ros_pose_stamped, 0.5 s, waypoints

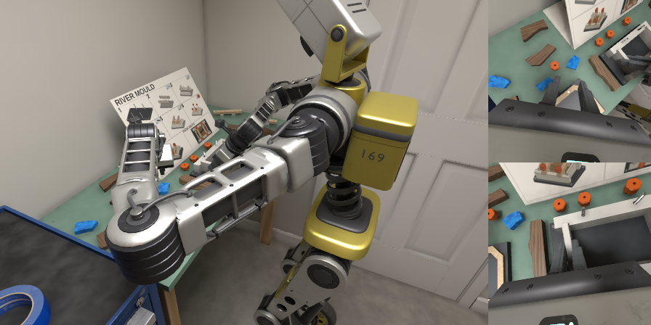R 408 -15 48, 62 5 -78, 8 -100 0, 11. L 448 213 147, 41 -42 -81, -71 -70 0, 35. Base. Camera -71 671 614, 39 -74 -55, -88 -48 2
right_pose: {position: {x: 0.4079, y: -0.0149, z: 0.0483}, orientation: {x: -0.943, y: -0.038, z: -0.329, w: 0.014}}
right_gripper: {position: 0.0110}
left_pose: {position: {x: 0.4476, y: 0.2127, z: 0.1466}, orientation: {x: 0.878, y: -0.366, z: 0.284, w: 0.120}}
left_gripper: {position: 0.0346}
base: {forward: 0.0000, left: 0.0000, turn_left: 0.000}

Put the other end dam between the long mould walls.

right_gripper: {position: 0.0240}
left_pose: {position: {x: 0.4476, y: 0.2126, z: 0.1467}, orientation: {x: 0.878, y: -0.366, z: 0.285, w: 0.120}}
